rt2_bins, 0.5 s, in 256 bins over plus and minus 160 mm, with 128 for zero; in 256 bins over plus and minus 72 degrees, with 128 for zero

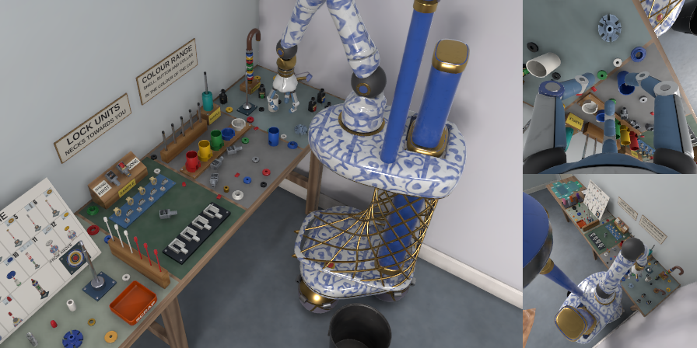R 364 -75 143, 0 0 -100, -7 100 0, 51, tips 0 -33 147, 29 17 146, -29 16 146. Base. Camera -86 1408 1376, 24 -65 -72, -94 -34 0

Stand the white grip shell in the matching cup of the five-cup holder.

0 137 115 124 128 128 134 159 128 126 128 129 129 128 127 129 128 128 128 128
